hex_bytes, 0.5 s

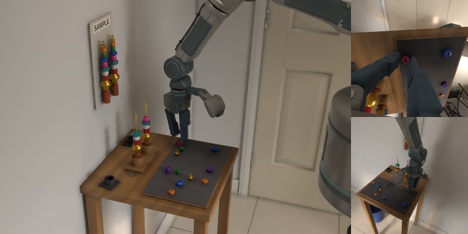R 34 757 1347, 7 100 -6, 78 -10 -62, 23. Base. Camera 1609, 0 45 89, 100 -1 0

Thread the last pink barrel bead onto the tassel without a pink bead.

7FF80986F800800800BF4800800800
